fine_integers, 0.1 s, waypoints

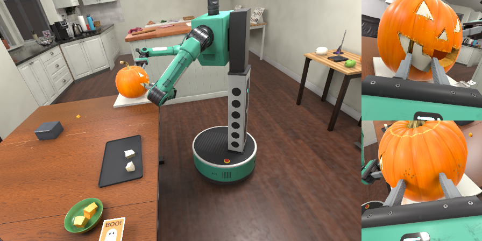R 704 82 973, -16 89 -42, 98 17 -1, 70. L 538 209 890, 98 -2 19, -3 -100 4, 41. Base. Camera -406 1409 1489, 42 -73 -54, -89 -43 -12
70419,8236,97294,-13663,-16222,-8623,7011,53800,20861,89039,19610,181,23879,4071,0,0,0

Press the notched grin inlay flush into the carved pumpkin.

70289,8436,97098,-13654,-16101,-8602,7000,54294,20664,89051,19701,121,23724,5174,39,7,-3
